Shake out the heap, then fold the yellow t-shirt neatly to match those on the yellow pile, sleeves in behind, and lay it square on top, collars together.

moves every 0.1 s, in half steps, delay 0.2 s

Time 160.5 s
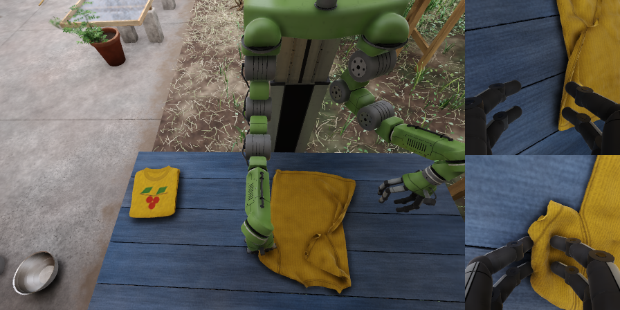C556 R511732300509600501599491515016t518484646i518516647m482516647r482483646e511677376 L628704331460591487413466536053t519535646i518466647m482465647r482534647e625673407

R504500504i500494500m500495500r500505500
R504500504500500502500t500505500i500494500m500495500
Rt500505500i500494499m500495500r500505500
Rt500505500i500494499m500495500r500505500
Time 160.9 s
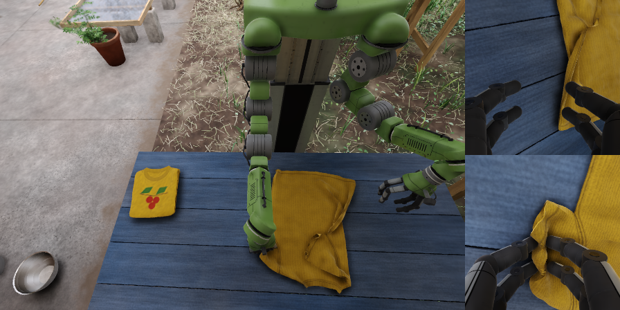C556 R512732300507600501599493515005t518489647i518510647m482512647r482487647e512677376 L628704331459591487413466536053t519535646i518466647m482465647r482534647e625673407

Rt500505500i500493499m500494500r500505500
Rt500506500m500494500r500506500
Rt500502499i500497498m500493499r500506499
Ri500497498m500497499r500507499
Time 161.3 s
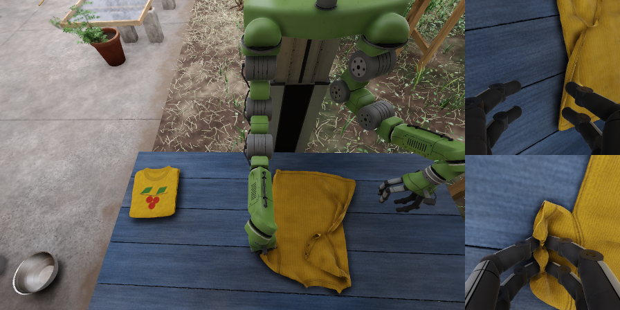C556 R513732300507600501599493515001t518491648i518509649m482508648r482490648e512677376 L628704332459591487413466536053t519535646i518466647m482465647r482534647e625673407

Rr500509498
Rt500510497i500487495m500488495r500512495
Rt500519491i500473486m500473486r500525486
Rt500528484i500462475m500461474r500536474
Rt500529482i500459472m500459472r500539472
R500500502
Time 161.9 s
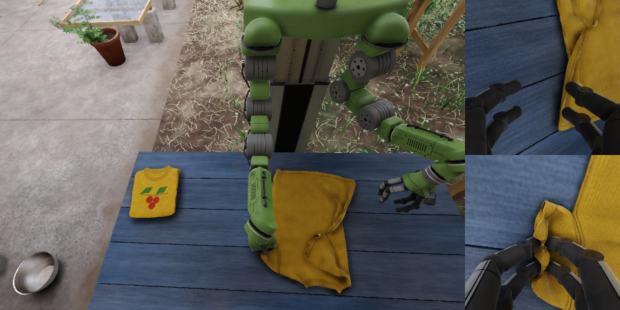C556 R513732300507600501599493515000t518493647i518509648m482509648r482492648e512677376 L628704331459591487413466536053t519535646i518466647m482465647r482534647e625673407

R500496502
R502490502
R504480502498502502500
R506472501
R508466501500502502500
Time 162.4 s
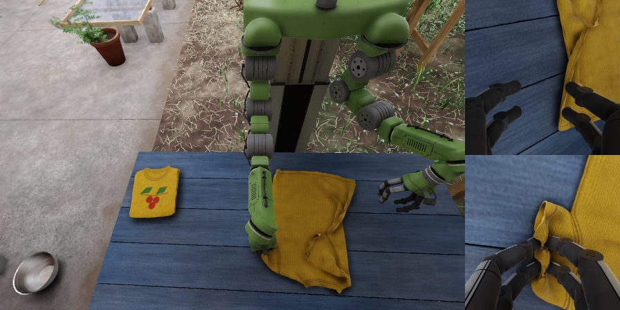C556 R513730300506600501599494514000t518493647i518509648m482508648r482492648e512676377 L628704331460591487413466536053t519535646i518466647m482465647r482534647e625673407

R510466501500502502500
R514468500500504502500
R518470500500506502500
R520470500500506504500
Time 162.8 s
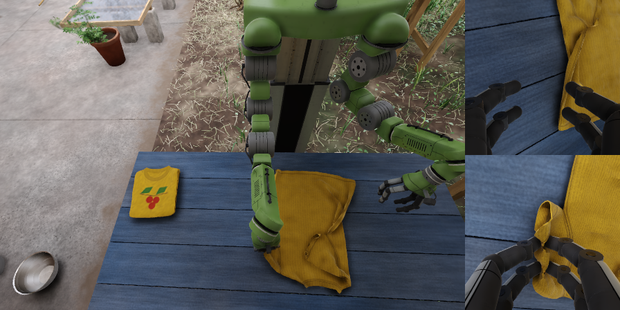C556 R516723300505600501599495512000t518493647i518509648m482508648r482492648e514672376 L628704331460591487413466536053t519535646i518466647m482465647r482534647e625673407

R520470500500506504500
R520470500500506502500
R522472500498506502500
R524478501498506502500
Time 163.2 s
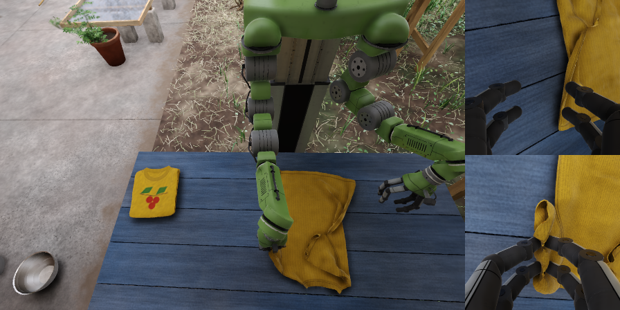C556 R520717299502600501600498507000t518493647i518509648m482508648r482492648e517668375 L628704331460591487413466536053t519535646i518466647m482465647r482534647e625673407

R526480501500506504500
R528480499500508504500
R530482497500508504500
R530484499500508504500
